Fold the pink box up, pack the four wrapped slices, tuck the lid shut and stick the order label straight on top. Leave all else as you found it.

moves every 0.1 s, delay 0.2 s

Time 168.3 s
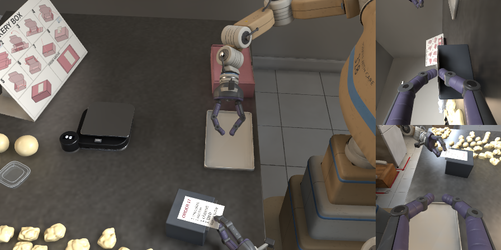C546 R533742482495553415400500506012t500485646i500514647e580693575 L523756410443500582500600500000t500507645i500493647e609713361

L502497500i500508497
L506491499
L510483498t500497499
L514476497i500505498
L516473496
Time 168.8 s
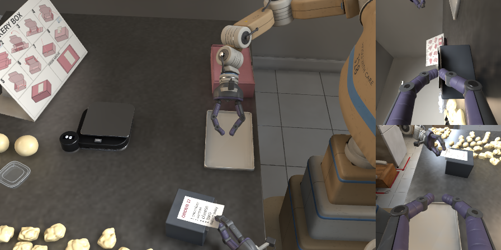C546 R533742482495553415400500506012t500485646i500514647e580693575 L524753409443500582500600500000t500508645i500495646e611711358

L515472497
L511473499
L506474500
L502477500
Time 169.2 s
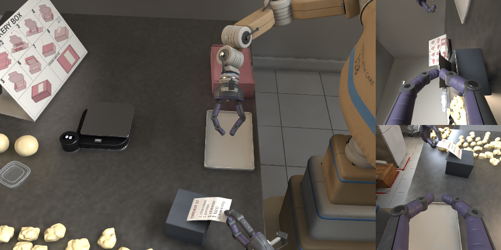C546 R533742482495553415400500506012t500485646i500514647e580693575 L529744408443501582500600500000t500508646i500495646e616704351

L501485500
L501493501
hold
hold
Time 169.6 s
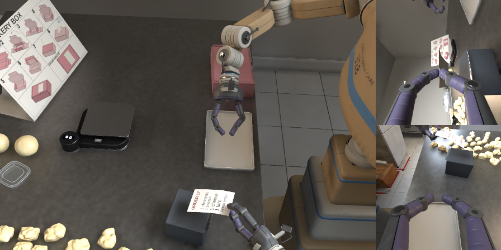C546 R533742482495553415400500506012t500485646i500514647e580693575 L530736407443500582500600500000t500508646i500495646e618698347

hold
B499496501
B499489502
B498481504
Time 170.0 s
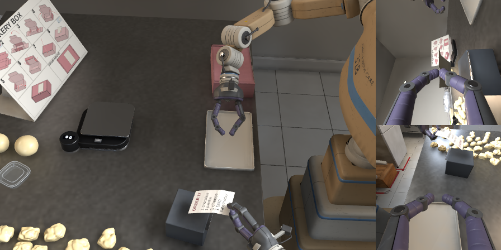C546 R533742482495553415400500506012t500485646i500514647e580693576 L530737408443500582500600500000t500508646i500495646e618698348

B496474506
B495467508
B495460509
B494453511
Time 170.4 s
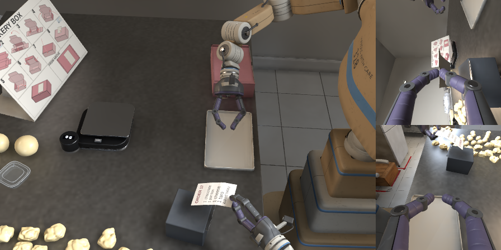C546 R534742489496553415400500505012t500485646i500514647e580693582 L533736415442500582500600500000t500508646i500495646e621698354

B493449512
B493443513
B492437514
B492435515
